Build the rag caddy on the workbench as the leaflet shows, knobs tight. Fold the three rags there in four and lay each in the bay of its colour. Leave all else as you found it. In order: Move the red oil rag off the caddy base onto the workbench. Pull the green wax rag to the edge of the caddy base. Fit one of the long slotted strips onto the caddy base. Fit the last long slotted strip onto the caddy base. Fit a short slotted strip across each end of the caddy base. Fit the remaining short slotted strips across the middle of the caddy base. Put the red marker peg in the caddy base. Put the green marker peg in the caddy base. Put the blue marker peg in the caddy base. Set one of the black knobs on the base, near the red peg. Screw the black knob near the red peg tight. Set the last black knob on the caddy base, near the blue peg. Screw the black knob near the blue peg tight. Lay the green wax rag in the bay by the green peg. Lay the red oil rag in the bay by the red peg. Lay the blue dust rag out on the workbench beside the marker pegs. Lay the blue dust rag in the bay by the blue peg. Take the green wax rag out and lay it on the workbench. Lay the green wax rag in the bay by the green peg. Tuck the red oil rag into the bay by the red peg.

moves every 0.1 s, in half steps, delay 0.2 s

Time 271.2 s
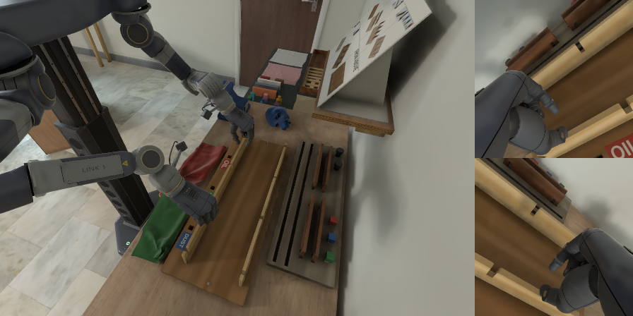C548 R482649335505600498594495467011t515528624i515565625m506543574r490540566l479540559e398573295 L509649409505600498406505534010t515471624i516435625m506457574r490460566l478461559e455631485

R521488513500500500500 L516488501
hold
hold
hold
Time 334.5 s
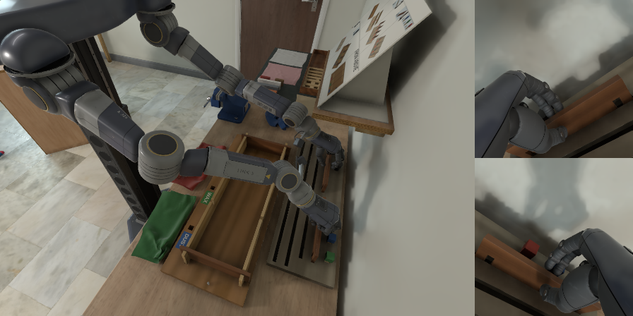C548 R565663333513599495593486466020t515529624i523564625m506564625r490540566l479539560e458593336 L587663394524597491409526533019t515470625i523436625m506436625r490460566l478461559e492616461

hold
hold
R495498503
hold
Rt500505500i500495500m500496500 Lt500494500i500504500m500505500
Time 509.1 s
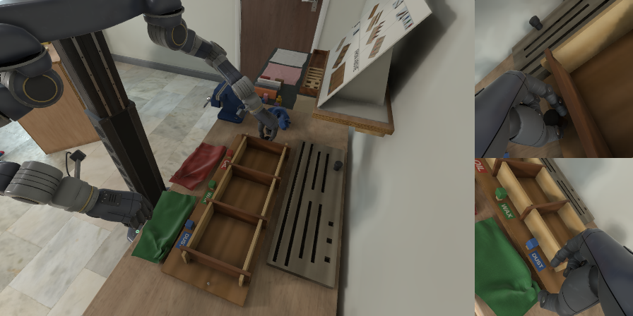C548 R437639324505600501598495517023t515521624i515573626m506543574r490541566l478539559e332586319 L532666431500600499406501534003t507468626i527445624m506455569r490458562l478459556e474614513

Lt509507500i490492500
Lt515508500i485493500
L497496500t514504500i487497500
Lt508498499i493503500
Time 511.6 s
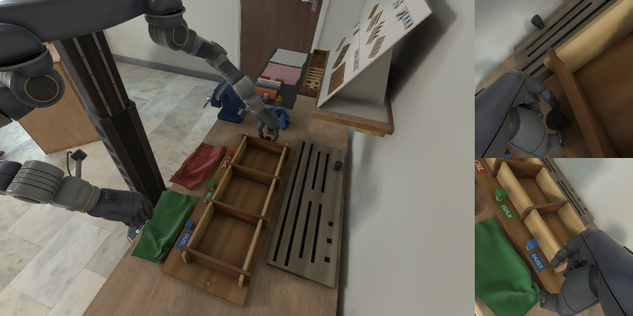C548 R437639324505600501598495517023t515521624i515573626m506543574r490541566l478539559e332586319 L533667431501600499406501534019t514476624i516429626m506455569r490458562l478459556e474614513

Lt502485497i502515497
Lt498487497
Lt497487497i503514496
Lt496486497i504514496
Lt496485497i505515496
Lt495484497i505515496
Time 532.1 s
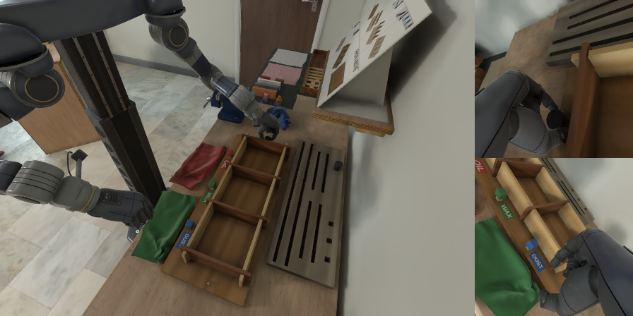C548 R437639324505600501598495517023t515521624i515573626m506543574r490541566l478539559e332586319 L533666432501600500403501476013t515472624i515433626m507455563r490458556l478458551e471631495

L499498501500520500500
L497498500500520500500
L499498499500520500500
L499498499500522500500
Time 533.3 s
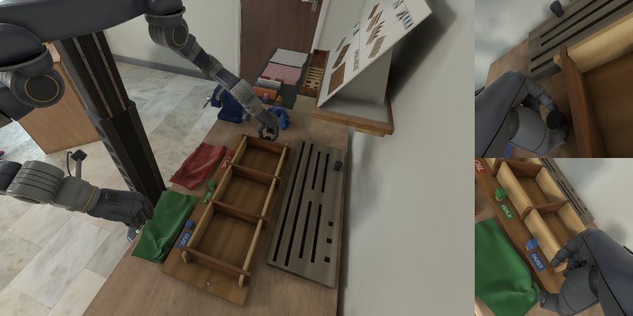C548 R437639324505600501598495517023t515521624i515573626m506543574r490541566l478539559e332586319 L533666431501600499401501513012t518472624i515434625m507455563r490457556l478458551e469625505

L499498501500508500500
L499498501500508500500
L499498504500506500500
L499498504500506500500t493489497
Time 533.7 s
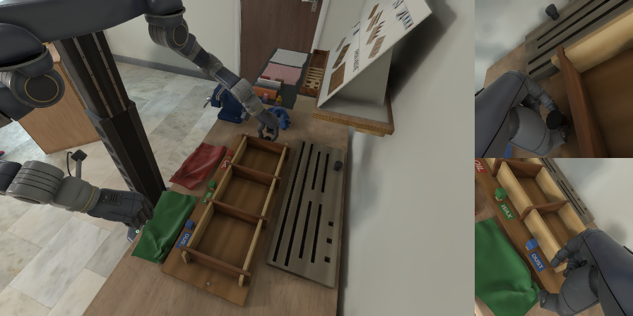C548 R437639324505600501598495517023t515521624i515573626m506543574r490541566l478539559e332586319 L533666431501600499402502518012t518472624i515434625m507455563r490457556l478458551e469624507

L499498501500508500500
L499498501500508500500
L499498504500508500500
L499498504500506500500
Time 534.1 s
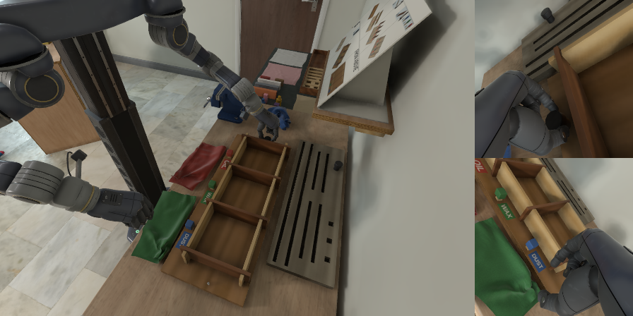C548 R437639324505600501598495517023t515521624i515573626m506543574r490541566l478539559e332586319 L533666431501600499403502523011t517471624i515434625m507455563r490457556l478458551e469622508

L500500503500506500500
L500500503500508500500
L500498503500508500500
L500498503500508500500
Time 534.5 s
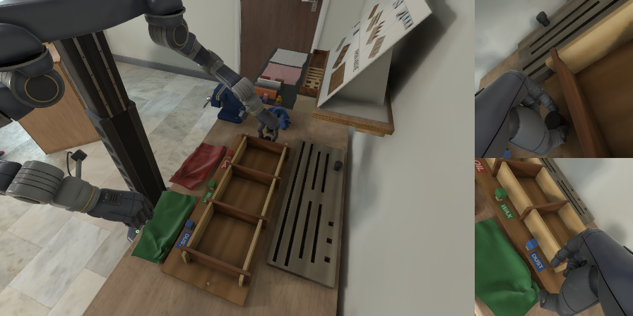C548 R437639324505600501598495517023t515521624i515573626m506543574r490541566l478539559e332586319 L533666430501600499404502528011t517471624i515435625m507455563r490457556l478458551e469621509

L500498503500508500500
L499498504501514499500
L499498504501518499500
L499500504500520500500
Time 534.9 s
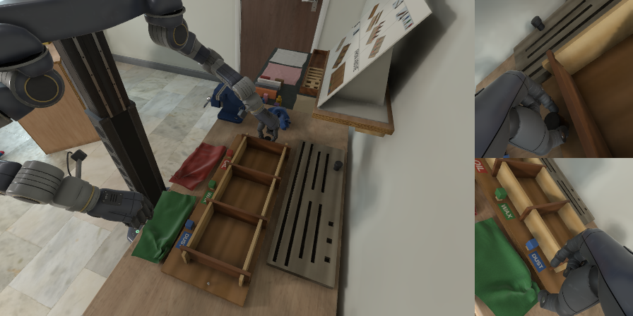C548 R437639324505600501598495517023t515521624i515573626m506543574r490541566l478539559e332586319 L533666430501600499406502535010t516471624i515436625m507455563r490457556l478458551e470619510

L500500503500522500500
L499498504500522500500
L500498506500520500500
L502498504501520499500
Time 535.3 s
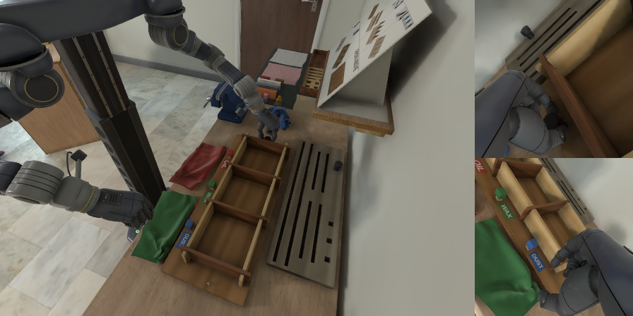C548 R437639324505600501598495517023t515521624i515573626m506543574r490541566l478539559e332586319 L532666430501600499413502549009t516470624i515438624m507455563r490457556l478458551e472615514

L502498504501520499500
L502498504500518500500t496489497i502508498
L503498505500510500500i501506498
hold
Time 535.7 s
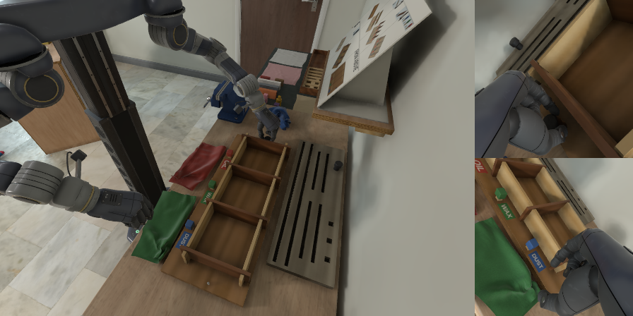C548 R437639324505600501598495517023t515521624i515573626m506543574r490541566l478539559e332586319 L532666429501600499421502561007t516470624i516440624m507455563r490457556l478458551e474609516

hold
L500500503500500500500t497494498i501503499
Lt499499500i500501500
Lt500501500i500499500
Lt501503500i500497500
Lt500504500i500496500
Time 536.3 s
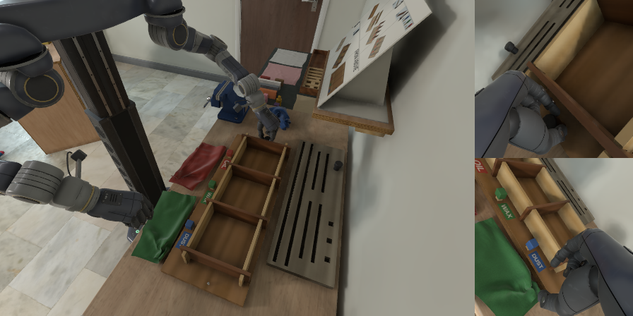C548 R437639324505600501598495517023t515521624i515573626m506543574r490541566l478539559e332586319 L531666429501600499423502563007t516470624i516440624m507455563r490457556l478458551e474609516

Lt499504500i500496500
Lt499503500
Lr500500501
Lt499502500i499497501m500501505r500501502l500500503
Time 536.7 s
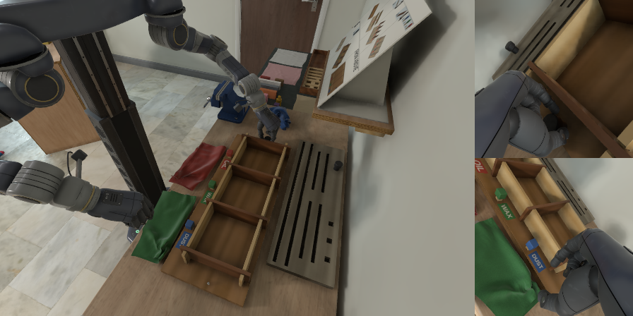C548 R437639324505600501598495517023t515521624i515573626m506543574r490541566l478539559e332586319 L532667430501600499423502563014t516474624i516436624m507455563r490457556l478458551e474609516

Li499496501m500500506r500502506l501502505
Li499496501m500500506r500501504l501503504
Lm499500506r500503504l501502504
Lm499500502r500502503l500501504
Lt500501500i500499500m500500502r500501503l500500502
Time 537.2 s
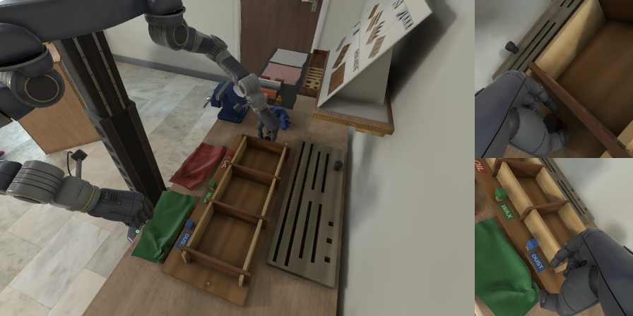C548 R437639324505600501598495517023t515521624i515573626m506543574r490541566l478539559e332586319 L532667430501600499423502563017t515476624i515431625m507456570r490459561l479461556e474609516

L497498500500494500500m500500502l500500502
L496498502500478500500r500499502
L496500504500464500500
L495500506500458500500m500500501
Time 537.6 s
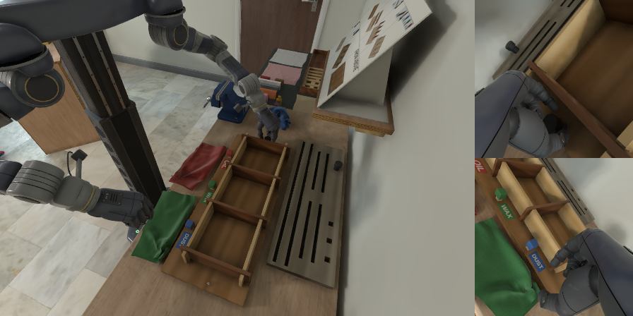C548 R437639324505600501598495517023t515521624i515573626m506543574r490541566l478539559e332586319 L532667430501600499420501560018t515476624i515430625m506456573r490461564l478461559e473612515

L495498506500454500500
L496498504500450500500
L496500504500448500500
L496500507500446500500i499502500
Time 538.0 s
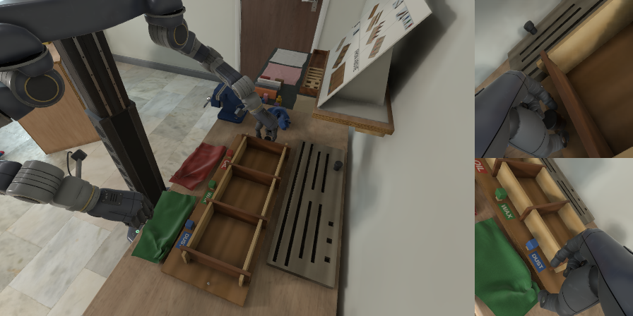C548 R437639324505600501598495517023t515521624i515573626m506543574r490541566l478539559e332586319 L531666430501600498405501531019t515477624i516429625m506456574r490460566l478461560e467624508

L496500510500444500500
L497500513501444501500
L497500513501444501500i498504500
L499500501500516500500
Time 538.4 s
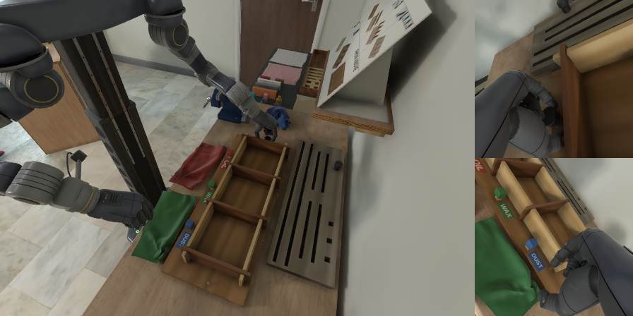C548 R437639323505600501598495517023t515521624i515573626m506543574r490541566l478539559e332586319 L530666430502600498400501490019t515477624i516428626m506456574r490460566l478461560e465633496

Li499505499
hold
Li500504499
hold
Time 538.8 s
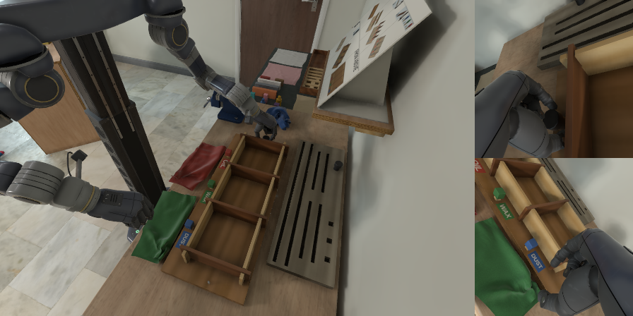C548 R437639324505600501598495517023t515521624i515573626m506543574r490541566l478539559e332586319 L530666431501600498400501492019t515477624i514429626m506456574r490460566l478461560e464633497

L497498500500502500500t500507501i500496500e509490511
L497498500499506499500t500510501i500492500
L499498501499508499500i501491499
L499500504500508500500t500504500i501494500
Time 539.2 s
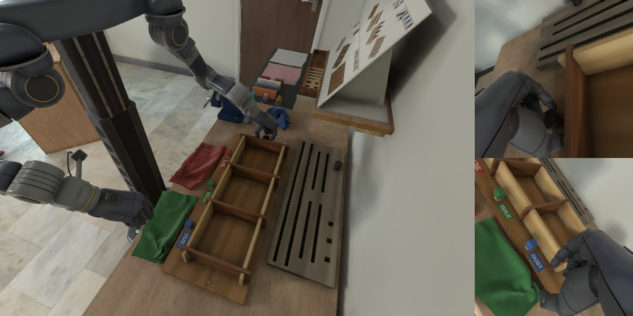C548 R437639324505600501598495517023t515521624i515573626m506543574r490541566l478539559e332586319 L530666431501600498400501493023t515480624i514427626m506456574r490460566l478461560e465632498

L500500503500508500500
L499500501500508500500
L499498501500508500500i500501500
L499498501500508500500
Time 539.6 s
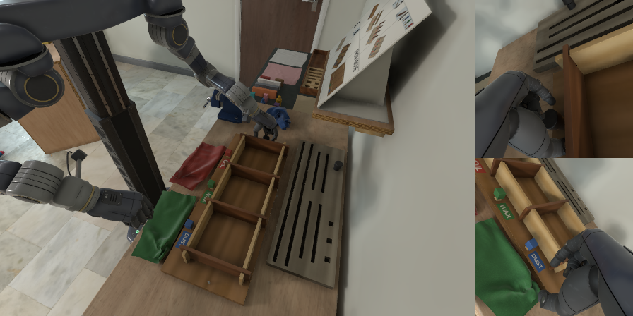C548 R437639324505600501598495517023t515521624i515573626m506543574r490541566l478539559e332586319 L530666431501600498400501499033t515486625i515419625m506456574r490460566l478461560e465630500

L499500501500508500500
L499500501500508500500
hold
hold
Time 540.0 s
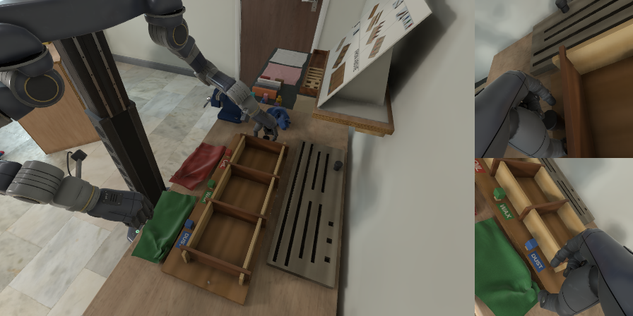C548 R437639324505600501598495517023t515521624i515573626m506543574r490541566l478539559e332586319 L530666431501600498400501506033t515486625i515420625m506456574r490460566l478461560e465629502

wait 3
L499500501500496500500
L499500504500482500500
L499498504500468500500
L499498504500464500500
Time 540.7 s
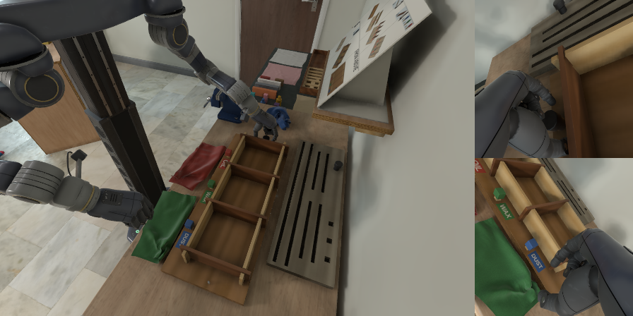C548 R437639324505600501598495517023t515521624i515573626m506543574r490541566l478539559e332586319 L530666431501600498400501504033t515486625i515420625m506456574r490460566l478461560e465630500

L497500503500464500500
L497500503500464500500
L499500504500468500500
L499500501500482500500
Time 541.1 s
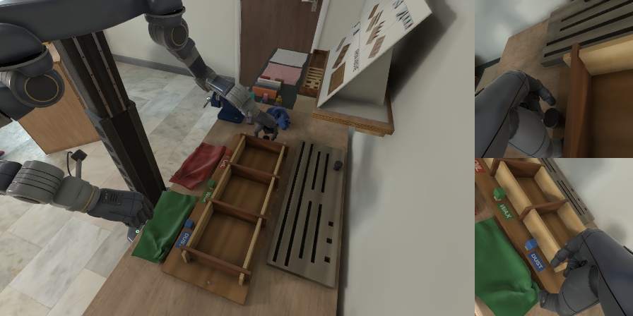C548 R437639324505600501598495517023t515521624i515573626m506543574r490541566l478539559e332586319 L530666431502600498403501477033t515486625i515420625m506456574r490460566l478461560e465636492

L499498501500494500500
L500500503500502500500
Lt502501500
hold
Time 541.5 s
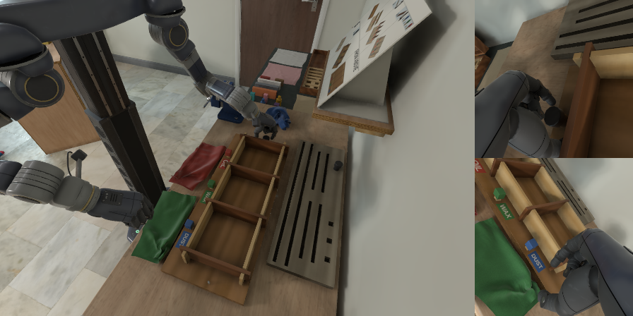C548 R437639324505600501598495517023t515521624i515573626m506543574r490541566l478539559e332586319 L530666432502600498406501466033t514486625i515420625m506456574r490460566l478461560e465637489

L499498501
hold
Lt500506500i500494500
L499498501500504500500t500516499i500487500
L497500500500506500500t500518499
L497500500500508500500t501515499
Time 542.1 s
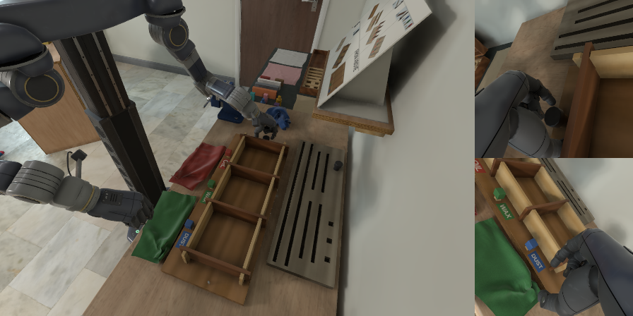C548 R437639324505600501598495517023t515521624i515573626m506543574r490541566l478539559e332586319 L530666432501600498406501467035t515487625i515419625m506456574r490460566l478461560e465637489

L496500499500508500500t502511499
L496498499500508500500
L496498499499508499500t503504499
L496498499499508499500
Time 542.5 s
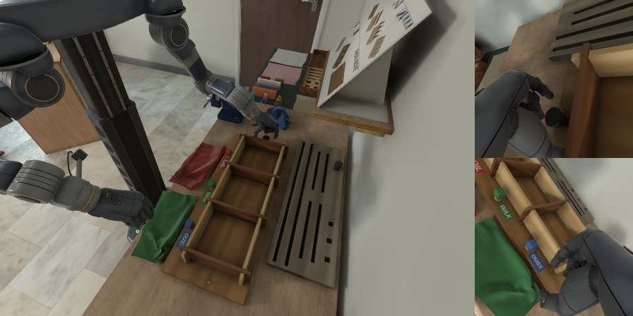C548 R437639324505600501598495517023t515521624i515573626m506543574r490541566l478539559e332586319 L531667432501600498404501473057t513504624i515407625m506456574r490460566l478461560e464636492

L496500499500508500500t503501499
L496500499500508500500t503501499
Lt503500500
Lt502500500
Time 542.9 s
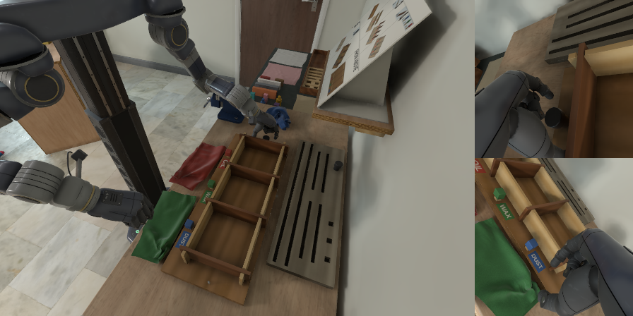C548 R437639324505600501598495517023t515521624i515573626m506543574r490541566l478539559e332586319 L530667432502600498402501479056t515503624i515407625m506456574r490460566l478461560e464635494

Lt502500500
Lt502499500
Lt502499500
hold
Lt502499500
hold
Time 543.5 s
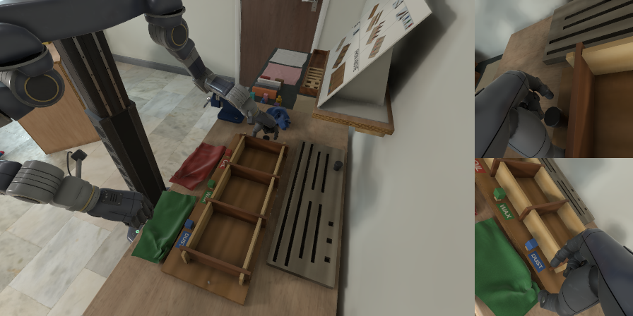C548 R437639324505600501598495517023t515521624i515573626m506543574r490541566l478539559e332586319 L530666432502600497402501480053t515500624i515407625m506456574r490460566l478461560e463635494

hold
Lt501500501
L499498501500492500500
L499498501500482500500
L500500500500476500500
L500500500500480500500
L499500499
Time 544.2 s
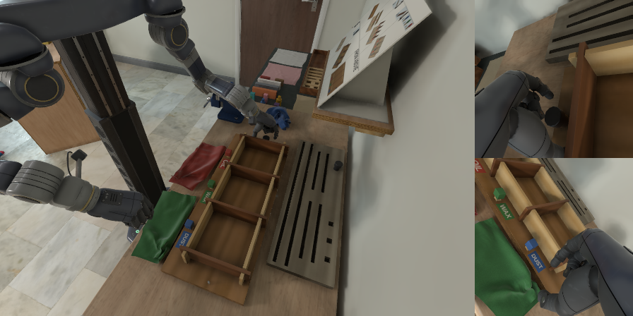C548 R437639324505600501598495517023t515521624i515573626m506543574r490541566l478539559e332586319 L530666432502600498404501472052t513499625i515407625m506456574r490460566l478461560e464637490

L499500501500500500500t506501500
hold
L499498499t506501500
hold
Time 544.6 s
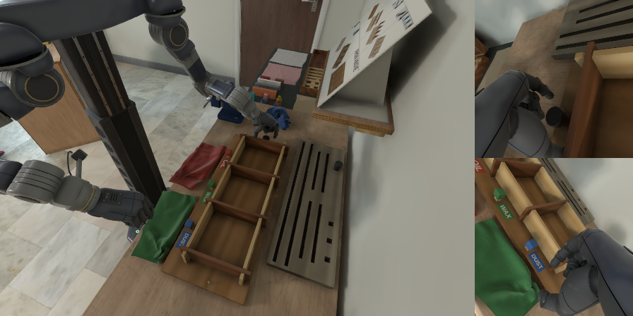C548 R437639324505600501598495517023t515521624i515573626m506543574r490541566l478539559e332586319 L531666433502600498405501467052t514499625i515407625m506456574r490460566l478461560e464637490

hold
L499500499500516500500t506502500
L499500499500532500500
L497498500500536500500t504503499
L496498502501536499500e498476544
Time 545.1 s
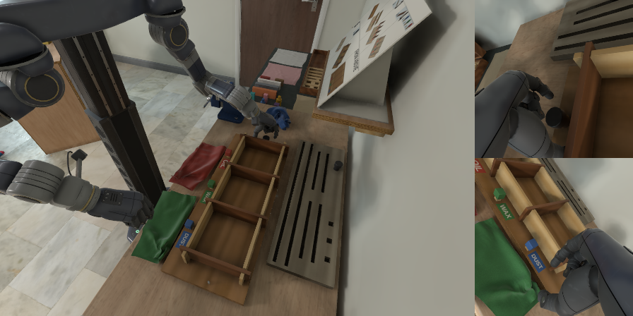C548 R437639324505600501598495517023t515521624i515573626m506543574r490541566l478539559e332586319 L531666432501600498403501476052t517499625i515407625m506456574r490460566l478461560e463635493

L497498503501538499500t497500500
L500500503500536500500t496499500
L500500503500522500500t496499500
hold
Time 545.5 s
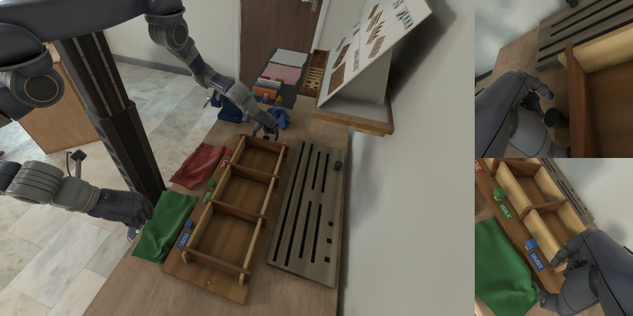C548 R437639324505600501598495517023t515521624i515573626m506543574r490541566l478539559e332586319 L530666432501600498400501501054t519501624i515407625m506456574r490460566l478461560e463631500

hold
Lt500494500i500504500
Li500505500
Lt500494500i500505500
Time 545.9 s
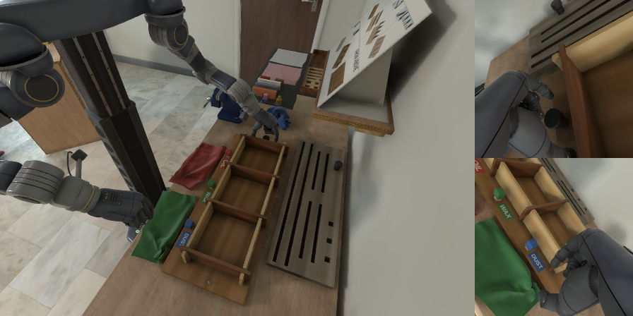C548 R437639324505600501598495517023t515521624i515573626m506543574r490541566l478539559e332586319 L530666432501600498401501510053t515500624i515407625m506456574r490460566l478461560e463629503

Lt500494500i500505500
Lt500494500i500505500
Lt500495500i500505500
Lt500495500i500505500
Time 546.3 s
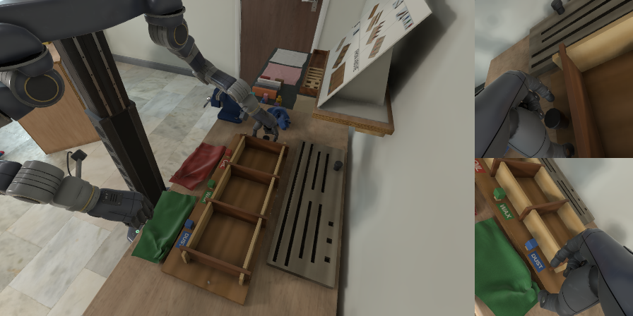C548 R437639324505600501598495517023t515521624i515573626m506543574r490541566l478539559e332586319 L530666432501600498401501510042t515493624i515414625m506456574r490460566l478461560e463629503

Li500505500
Lt500497500i500505500
Lt500497500i500505500
Lt500496500i500505500
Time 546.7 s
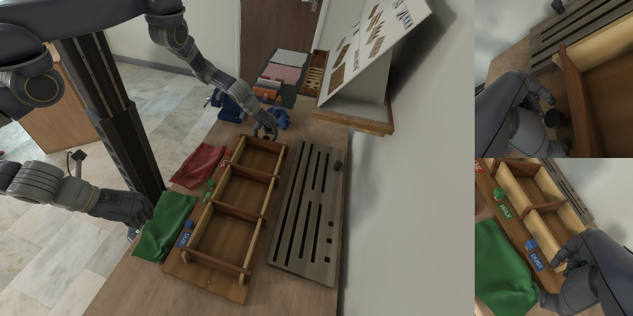C548 R437639324505600501598495517023t515521624i515573626m506543574r490541566l478539559e332586319 L530666432501600498401501510032t515486624i515421625m506456574r490460566l478461560e463629503

Lt500496500i500505500
Lt500496500i500505500
Lt500496500i500505500
Lt500496500i500505500
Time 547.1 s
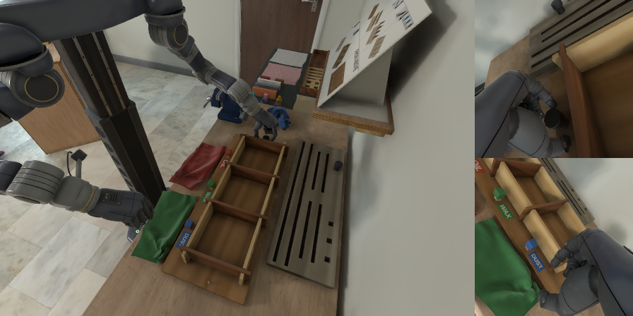C548 R437639324505600501598495517023t515521624i515573626m506543574r490541566l478539559e332586319 L530666432501600498401501510025t515482624i515427625m506456574r490460566l478461560e463629503

Lt500496500i499500500
Lt500496500
Lt500496500
Lt499496500
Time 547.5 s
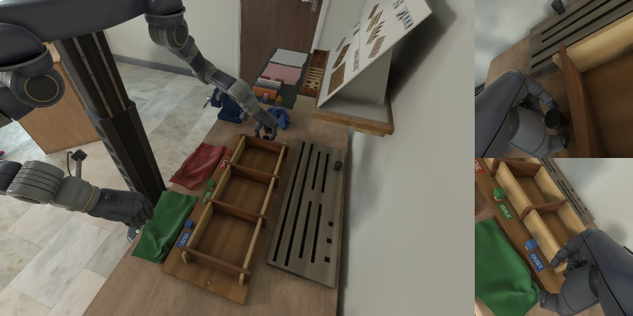C548 R437639324505600501598495517023t515521624i515573626m506543574r490541566l478539559e332586319 L531666432501600498401501510019t515477624i515429626m506456574r490460566l478461560e463629503

Lt499496500
Lt500496500
Lt500496500
Lt500496500
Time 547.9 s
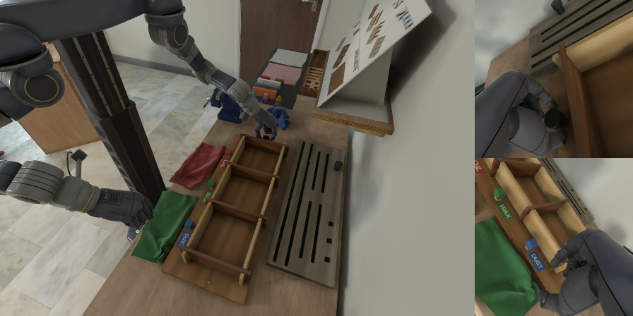C548 R437639324505600501598495517023t515521624i515573626m506543574r490541566l478539559e332586319 L530666432501600498401501510015t515472624i515428626m506456574r490460566l478461560e463629503

hold
Lt500500499i500504499
Lt501495498i501509498m500500498r500500499l501500498
Lt501496499i501508499m500500497r500500497
Li501507499m500500497l501500497
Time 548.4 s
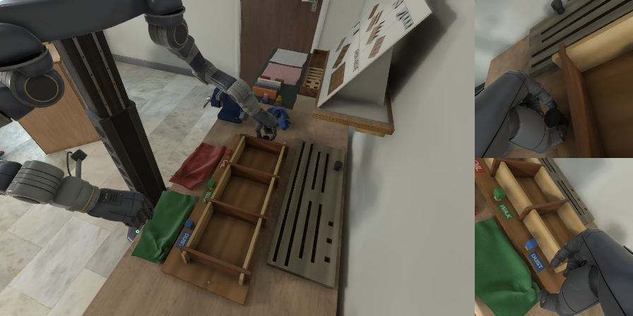C548 R437639324505600501598495517023t515521624i515573626m506543574r490541566l478539559e332586319 L530666432501600498401501510011t515469624i515429625m506456574r490460565l479461559e463629503

Lm500500497r500500497
Lt500495499m500500497r500500497l500500497
Li501507499m500500497r500500497
Lm500500497l500499498
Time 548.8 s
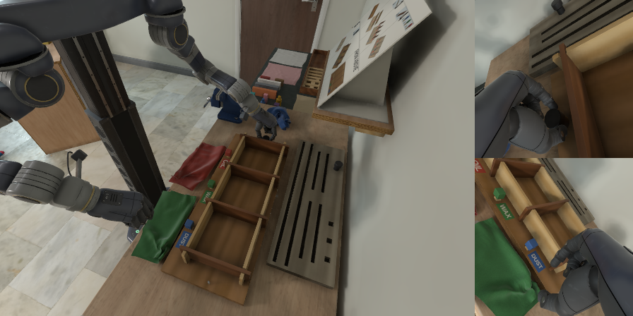C548 R437639324505600501598495517023t515521624i515573626m506543574r490541566l478539559e332586319 L531666432501600498401501510011t515469624i515430626m506456570r490460562l479461556e463629503

Lm500500497r500499498l501499498
Lm500500497
Ll500499499
Lr500499499l500499499
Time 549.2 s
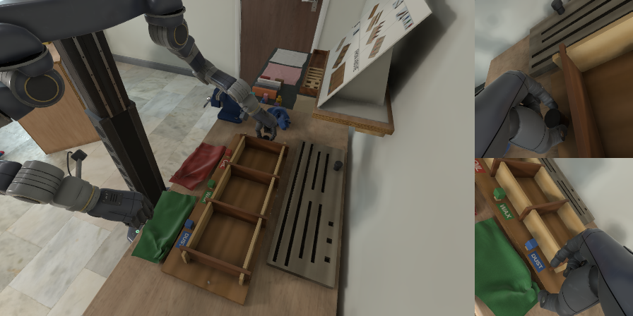C548 R437639324505600501598495517023t515521624i515573626m506543574r490541566l478539559e332586319 L531666432501600498401501510011t515469624i515430626m506456565r490459559l479460553e463629503

hold
L499498501500512500500
L499498501500532500500
L499500501499546499500t500496499i500506499r499499499
L499500501499548499500t500495499r499499500
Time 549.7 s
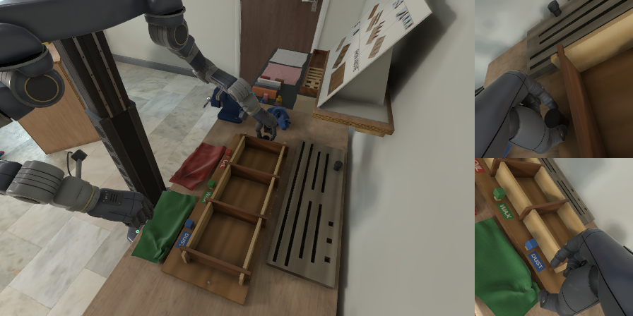C548 R437639324505600501598495517023t515521624i515573626m506543574r490541566l478539559e332586319 L530666432501600498402501521010t516469624i515431626m506456565r490459558l479459553e464627506

L500500503500544500500t499494498i501507498
L500498503500540500500t498493498i501508498m500499499r500499499
L501498501500538500500t497492498i501509498l500499499
L503498503500532500500t497491497i501509498m500499499
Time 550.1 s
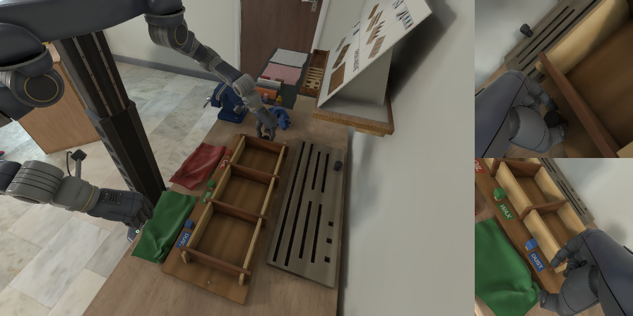C548 R437639324505600501598495517023t515521624i515573626m506543574r490541566l478539559e332586319 L530666432500600498415501553009t517468624i515433625m506456564r490458558l479459552e467616514

Lt497489497i501508498
L503500505499504499500t497488496m500500499r500500499l500500499
hold
Lt496490497
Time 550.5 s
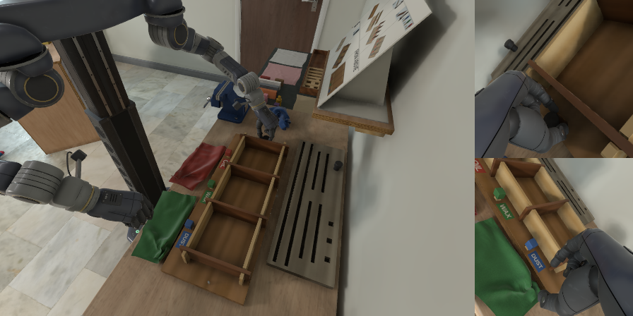C548 R437639324505600501598495517023t515521624i515573626m506543574r490541566l478539559e332586319 L530666432500600498423501564008t518468624i515435625m506455563r490457557l478458551e470611517

L499500501500500500500t498495499i501504499
Lt499500500i500501500
Lt500502500i500499500
Lt500503500i500497500
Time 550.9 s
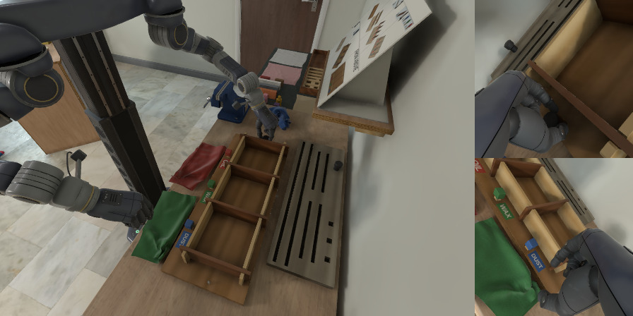C548 R437639324505600501598495517023t515521624i515573626m506543574r490541566l478539559e332586319 L530666431500600497423501564008t518468624i515434625m506455563r490457556l478458551e470611517

L500500503t500504500i500496500
Lt499510500i500493500m500500503r500501502l500500501
Lt499517500i500485500m500501506r500503503l501503503
Lt498523500i500478500m500500506r500501506l500501504
